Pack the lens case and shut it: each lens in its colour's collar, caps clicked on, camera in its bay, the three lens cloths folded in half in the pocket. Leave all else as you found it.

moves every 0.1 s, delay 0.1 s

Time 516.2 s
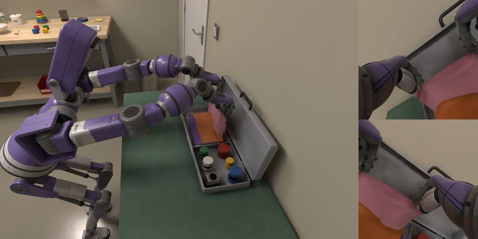C539 R554658457523597504596476516000t515540623i524553625m506555624r490543556e459629408 L547658499524597504404524483000t515459623i523448625m506448624r490457556e441632513

L500500500
hold
hold
hold
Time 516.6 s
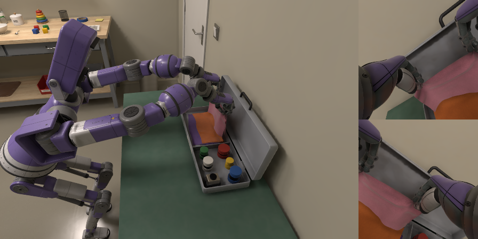C539 R554658457524597504596476516000t515540623i524553625m506555624r490543556e459629408 L547658499524597504404525483000t515459623i523448625m506448624r490457556e441632514

hold
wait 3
R501500500501500499500
R502501501501500497500 L502501500500500498500
R503502500501500496500 L503502500501500496500
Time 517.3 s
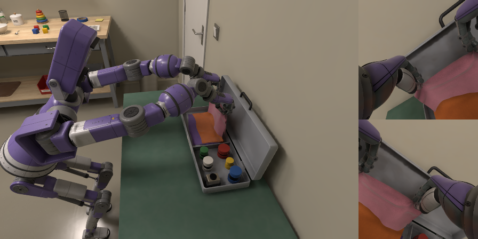C539 R554658457525597505595475516000t515540623i524553625m506555624r490543556e459630408 L547658499524597504405525483000t515459623i523448625m506448624r490457556e441632514

R504503500501500495500 L504503501501500495500
R504503500501500495500 L504503501501500495500
R503504501500500495500 L503504500501500495500
R502505500500500496500 L501506500501500496500e497501509
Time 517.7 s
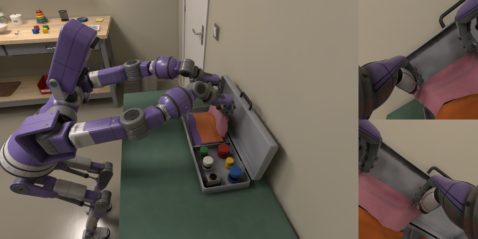C539 R556659457531595506594468516000t515541623i524553625m506555624r490543556e459631405 L549659499531595505406532484000t515459623i523448625m506448624r490457556e441634516

R500506500 L500506500
R498506500 L499505500
R497506500 L498506500
R497505499501500501500 L497505500
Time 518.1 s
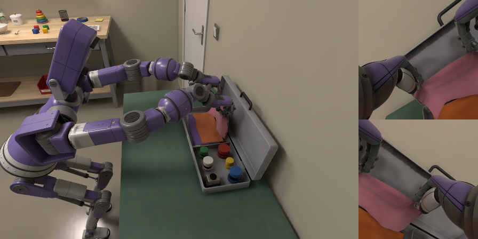C539 R556662457534594505593466516000t515541623i524553625m506555624r490543556e460632402 L549662499534594506407534484000t515459623i523448625m506448624r490457556e440635519

R497504499 L496504499499500501500
R496504499500500501500 L495504499
R495504499499500502500 L495504499500500502500
R495503499 L495503500500500502500
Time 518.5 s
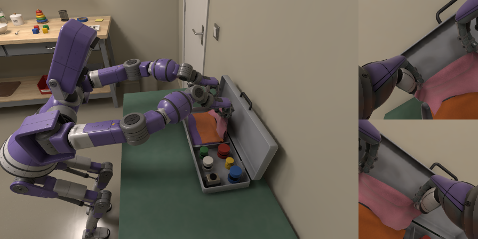C539 R555663457532594506593467516000t515541623i524553625m506555624r490543556e460633400 L548663499533594505407533484000t515459623i523448625m506448624r490457556e439635521

R495502499500500502500 L495502499500500502500
R495503499 L495503499499500502500
R495503499500500502500 L495504499
R495503499499500502500 L495504499500500502500
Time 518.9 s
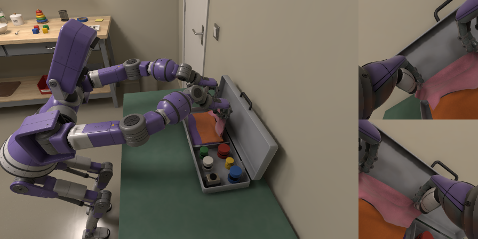C539 R552664457530595506594469516000t515541623i524553625m506555624r490543556e460633399 L545665499530595505406530484000t515459623i523448625m506448624r490457556e439635522

R495503500499500502500 L495503499500500502500
R495504500500500502500 L496503499500500502500
R496504499500500502500 L496504500500500502500
R496504499500500502500 L496504500500500502500
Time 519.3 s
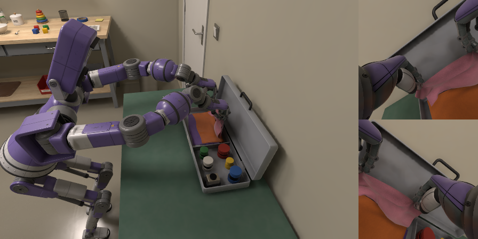C539 R550666457528596505595472516000t515541623i524553625m506555624r490543556e460633397 L543666498528596505405528484000t515459623i523448625m506448624r490457556e438636523

R496504499 L495504500499500502500
R495504499500500502500 L495504499
R496504499499500502500 L496504499500500502500
R496503500499500502500 L496504499500500502500
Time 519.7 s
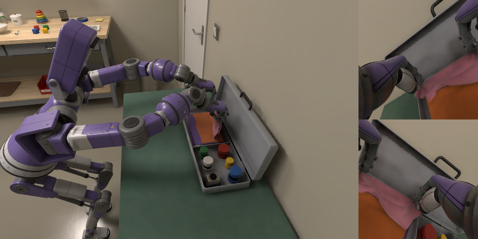C539 R548668456525597504595475516000t515541623i524553625m506555624r490543556e460633396 L541668498525597504405526483000t515459623i523448625m506448624r490457556e438636525

R495504500 L496504499
R495504499500500502500 L495504499500500502500
R496504499 L495503499
R496503499500500502500 L496503499499500502500
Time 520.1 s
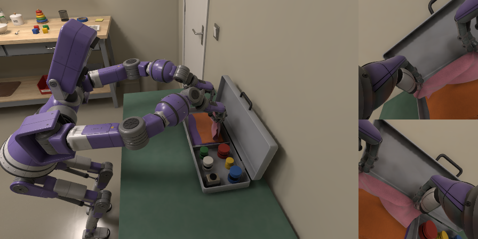C539 R547669456523597504596477516000t515541623i524553625m506555624r490543556e460633395 L540669498523597504404523484000t515459623i523448625m506448624r490457556e438637526

R495504499 L496504500
R496503499500500501500 L496504500
R497503499500500501500 L496503499500500501500
R497502500 L497502499
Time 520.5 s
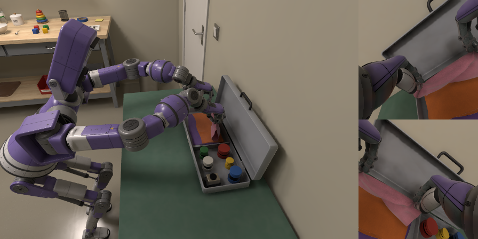C539 R545671455521598504596478516000t515540623i524553625m506555624r490543556e460633394 L538671498522598503404522483000t515459623i523448625m506448624r490457556e437637527

R498501500499500501500
hold
hold
hold
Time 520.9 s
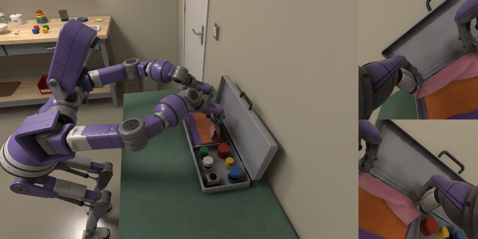C539 R544671455520598503596479516000t515540623i524553625m506555624r490543556e460633394 L537671497521598503404521483000t515459623i523448625m506448624r490457556e437637527

hold
R499500500 L499500500500500501500
R496501499500500501500 L497501499500500502500
R495501499500500502500 L495501499500500502500
R495501499500500503500 L495501499500501502500
R494500499 L495501500500500502500
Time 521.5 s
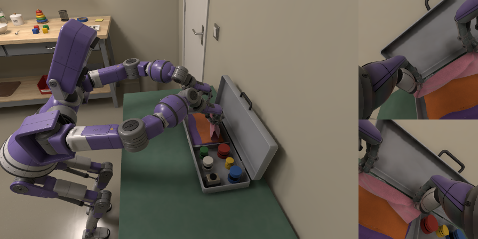C539 R543671455519598503597481516000t515540623i524553625m506554624r490543556e460633393 L536672497519598503403519483000t515459623i523448625m506448624r490457556e437637527

R494500499500500502500 L495502500499500503500
R494501499499500502500 L495502499499500503500
R495502499499500503500 L495502499
R495502499 L495502499500500502500
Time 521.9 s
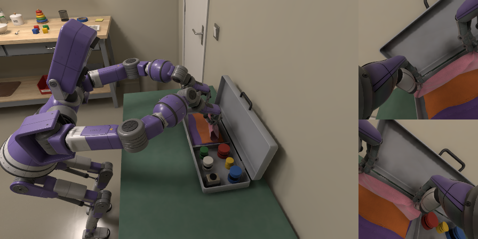C539 R540672455516599502597484517000t515540623i524553625m506554624r490543556e460633392 L534672497515599502403515483000t515459623i523448625m506448624r490457556e437637528

R495501499500500502500 L496502500500500503500
R494502499500500502500 L496502499
R495503499500500503500 L496503499499500502500
R495503499499500503500 L496504500499500502500
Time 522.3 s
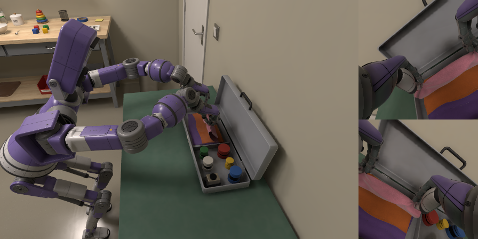C539 R538672454513599502598487517000t515540623i524553625m506554624r490543556e459633391 L532673496513599502402513484000t515459623i523448625m506448624r490457556e436637529

R495503500 L496504499500500503500
R495503500500500502500 L496503499500500503500
R495503499500500503500 L496503499
R496503499 L496503500499500502500
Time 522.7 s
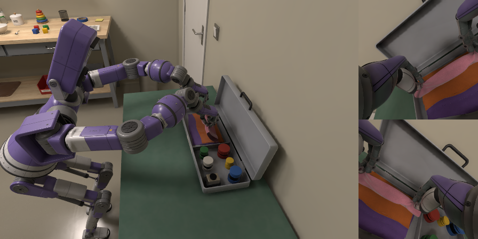C539 R536674454509600502598490517000t515540623i524553625m506554624r490543556e459633390 L530675496509600502402509483000t515459623i523448625m506448624r490457556e436638529

R496503499499500502500 L496504499
R496504499499500502500 L497504499500500502500
R495504499500500503500 L497504499500500503500
R495504499 L496504500e501498500
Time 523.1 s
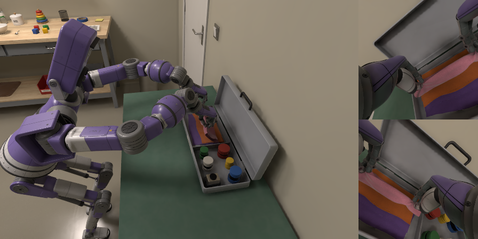C539 R534675454506600501598494517000t515540623i524553625m506554624r490543556e459633390 L528676496506600501402506483000t515459623i523448625m506448624r490457556e436638529

R496503499500500502500 L496504499499500502500e500498501
R496504499499500502500 L496504500500500502500e498499502
R496504499499500502500 L497503500500500502500
R496505499500500502500 L497504500500500502500
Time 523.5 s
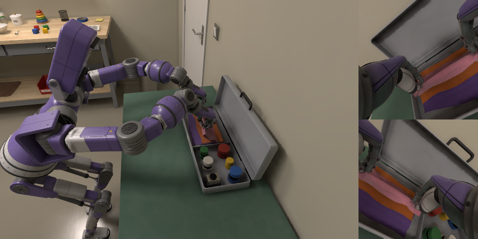C539 R532677453503600500599497517000t515540623i524553625m506554624r490543556e459633389 L527678496503600501401503483000t515459623i523448625m506448624r490457556e436638530

R496504499500500502500 L497504499499500502500
R496504500500500502500 L497505499499500502500
R496504500499500502500 L497505500500500502500
R497505499499500502500 L497505500500500502500
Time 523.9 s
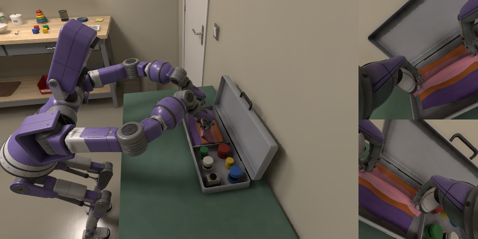C539 R530678453500600500599499517000t515540623i524553625m506554624r490543556e459634389 L525680495500600500401500483000t515459623i523448625m506448624r490457556e436638530

R497505499500500502500 L497504499500500502500
R496505500500500502500 L497504499499500502500
R496504500500500502500 L497504499499500502500
R496505500499500502500 L497505500500500502500
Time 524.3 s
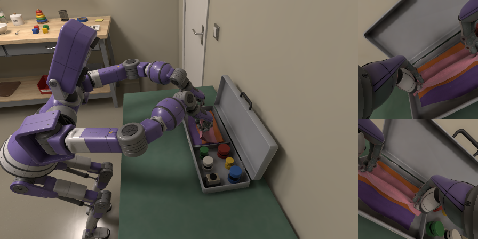C539 R529680453498600500599502517000t515540623i524553625m506554624r490543556e459635388 L524681495498600499401498483000t515459623i523448625m506448624r490457556e436639530

R497505499499500502500 L497504500500500502500
R497505499500500502500 L497504499500500502500
R497505499500500502500 L497504500500500502500
R497505500500500502500 L497505499500500502500
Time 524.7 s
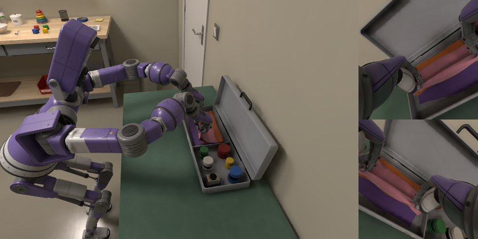C539 R527683452495600499598505517000t515540623i524553625m506554624r490543556e459635388 L523683495495600499402494483000t515459623i523448625m506448624r490457556e436640530

R497505500500500503500 L497505500500500502500
R497505500 L497505499499500502500
R497505499499500502500 L498505500499500502500
R497505499499500502500 L498505500500500502500
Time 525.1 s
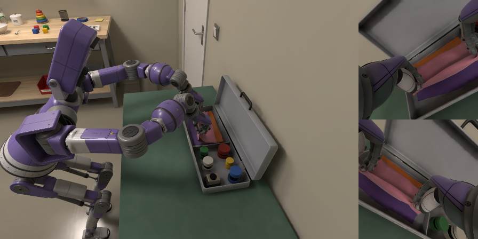C539 R526685452492600499598508517000t515540623i524553625m506554624r490543556e460636388 L521685495492600498402492483000t515459623i523448625m506448624r490457556e436640530

R497505499499500502500 L498505500500500503500
R498505500500500502500 L498505499
R498505500500500502500 L498505499499500502500
R498506500500500502500 L498505500500500502500
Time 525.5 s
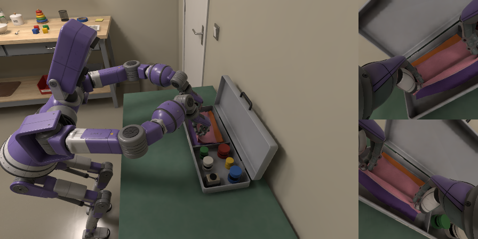C539 R524687452489599498598512516000t515540623i524553625m506554624r490543556e460637389 L520687494489599498402488483000t515459623i523448625m506448624r490457556e436642529

R497506500500500502500 L498504500500500502500
R497506499499500503500 L498505499500500502500
R497505499 L498505499499500502500
R498505500500500502500 L498505500499500502500
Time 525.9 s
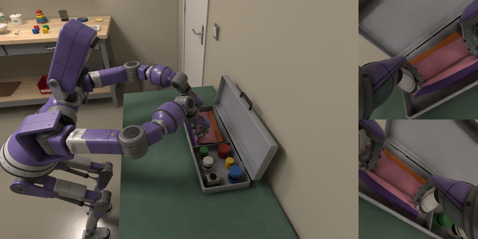C539 R523689452485599497598515516000t515540623i524553625m506554624r490543556e460638389 L520689494486599498402486483000t515459623i523448625m506448624r490457556e436642529

R498505499500500502500 L498504500500500502500
R498504499 L498504500500500502500
R499503500500500501500
hold
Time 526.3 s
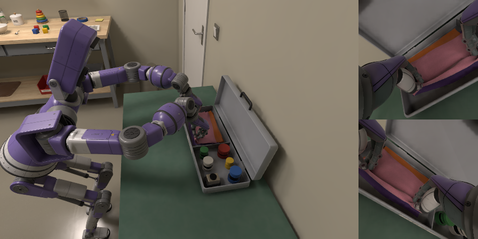C539 R522691452483599497597517516000t515540623i524553625m506554624r490543556e460639389 L519691494483599497403483484000t515459623i523448625m506448624r490457556e437643528

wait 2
Rt501506498 Lt501493498i499505498
Rt501501500i499500500m500501500r500499503 Lt500499499i500500499m501497500r500501503
Rt500494501i500507500m501506500r500499505 Lt500507501i500492500m501492501r500501505
Rt500491502i500510500m501508501r500497507 Lt500511501i500489500m501489501r500502509
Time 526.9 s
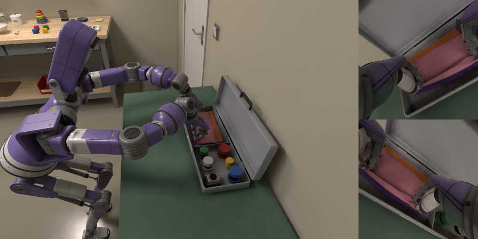C539 R522691452483599498597517516000t515540623i524553625m506555624r490542558e460639389 L519691494483599497403483483000t515459623i524447625m506447624r490458558e437643528

Rt500491501r500498507 Lm500492501r500502507
Lt500505501
Rt500498500
hold
